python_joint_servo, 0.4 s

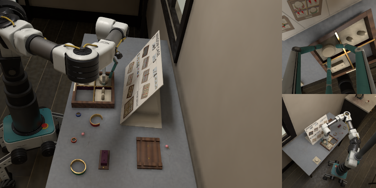R joints 111 62 -110 119 -87 81 44, 422 -222 865, -1 0 -100, -98 -21 1, 56, tips 0 -34 199, 30 17 199, -30 18 200. Torso joints 281. Base. Camera 124 -1174 1707, 36 64 -68, 92 -38 12
arm.servo_j([1.933, 1.080, -1.922, 2.082, -1.518, 1.417, 0.766])
arm.gripper.move(0.056)
arm.move_thumb(0.000, -0.034, 0.199)
arm.move_index(0.030, 0.017, 0.199)
arm.move_middle(-0.030, 0.018, 0.200)
torso.move(0.281)
base.move(0.000, 0.000, 0.000)

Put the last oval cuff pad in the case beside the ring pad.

arm.servo_j([1.973, 0.973, -1.874, 2.074, -1.442, 1.453, 0.811])
arm.move_index(0.029, 0.016, 0.199)
torso.move(0.280)
